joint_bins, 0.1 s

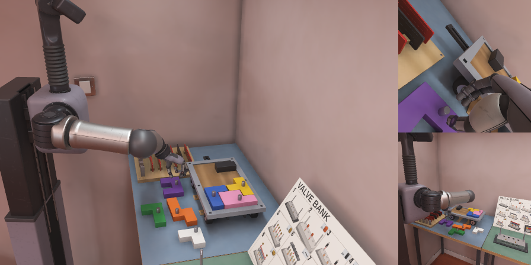R joints 86 9 66 107 -141 -70 101, 420 126 53, 0 0 -100, 97 24 0, 24, tips 12 21 105, 20 58 105, 5 58 105, -8 34 55. Torso joints 818. Base. Camera 558 -1222 873, -3 91 -42, 100 4 1

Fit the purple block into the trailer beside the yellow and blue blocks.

128 128 128 128 128 128 128 77 128 128 128 128 128 128 128 128 128 128 128 128 128 128 128 128
